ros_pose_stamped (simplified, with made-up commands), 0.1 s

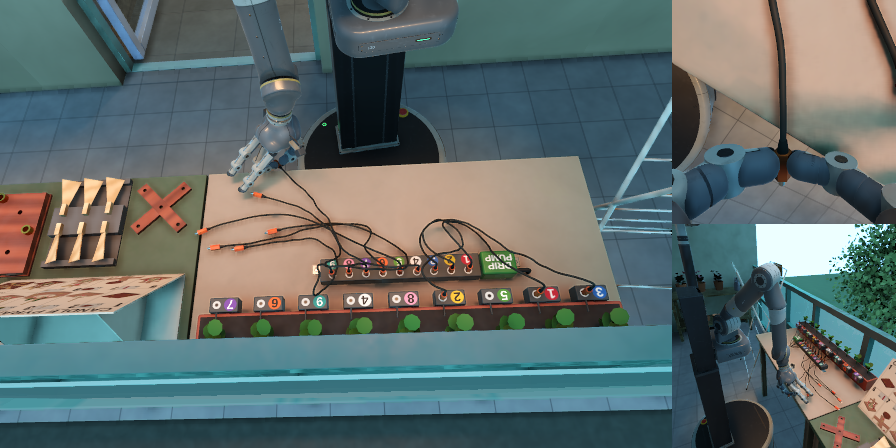R 294 -310 2, 11 -20 -97, 45 -86 23, 4, tips 0 -15 159, 30 125 157, 0 12 161, -30 124 157. Base. Camera 961 -172 1009, -42 0 -91, 13 99 -7
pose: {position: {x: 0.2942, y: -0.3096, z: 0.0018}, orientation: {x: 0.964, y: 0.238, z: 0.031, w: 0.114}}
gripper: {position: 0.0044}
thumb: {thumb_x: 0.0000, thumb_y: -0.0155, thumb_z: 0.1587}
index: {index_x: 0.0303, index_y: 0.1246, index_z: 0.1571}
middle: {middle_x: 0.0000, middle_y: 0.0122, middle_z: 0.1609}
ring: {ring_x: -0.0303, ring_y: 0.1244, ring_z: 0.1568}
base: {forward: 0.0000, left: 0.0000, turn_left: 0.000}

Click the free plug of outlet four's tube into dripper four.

pose: {position: {x: 0.2964, y: -0.3095, z: 0.0146}, orientation: {x: 0.964, y: 0.239, z: 0.031, w: 0.114}}
gripper: {position: 0.0000}
thumb: {thumb_x: 0.0000, thumb_y: -0.0004, thumb_z: 0.1467}
index: {index_x: 0.0303, index_y: 0.1179, index_z: 0.1628}
middle: {middle_x: 0.0000, middle_y: -0.0138, middle_z: 0.1409}
ring: {ring_x: -0.0303, ring_y: 0.1174, ring_z: 0.1628}
